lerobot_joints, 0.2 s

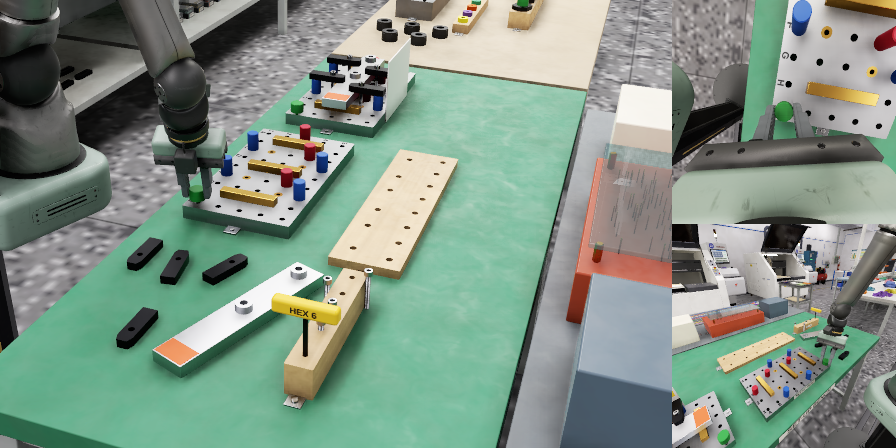R joints 88 17 13 142 25 30 -133, 168 -261 870, 24 17 -96, 57 -82 0, 25. Torso joints 500. Base. Camera -693 -1235 1547, 68 53 -50, 63 -78 3
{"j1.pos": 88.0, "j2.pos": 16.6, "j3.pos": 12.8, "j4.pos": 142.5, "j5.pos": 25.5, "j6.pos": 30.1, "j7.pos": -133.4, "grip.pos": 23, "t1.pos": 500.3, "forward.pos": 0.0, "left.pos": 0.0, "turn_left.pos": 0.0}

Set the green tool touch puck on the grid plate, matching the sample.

{"j1.pos": 88.2, "j2.pos": 18.0, "j3.pos": 13.0, "j4.pos": 142.6, "j5.pos": 26.0, "j6.pos": 28.5, "j7.pos": -134.2, "grip.pos": 14, "t1.pos": 500.3, "forward.pos": -0.1, "left.pos": 0.0, "turn_left.pos": 0.0}
